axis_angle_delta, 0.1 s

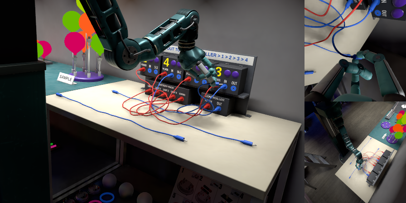R 526 -231 166, 33 -62 -72, 5 -74 67, 21, tips 0 30 107, 11 6 151, -12 7 150. Base. Camera -373 -567 367, 80 52 -29, 56 -82 8

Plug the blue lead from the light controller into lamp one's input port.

position: 0.4 1.9 -0.3; rotation: -0.27 -0.08 0.96 9.3; thumb: 0.0 0.0 0.0; index: -2.3 -1.3 -1.7; middle: 2.3 -1.3 -1.7
base: 0.0 0.0 0.0
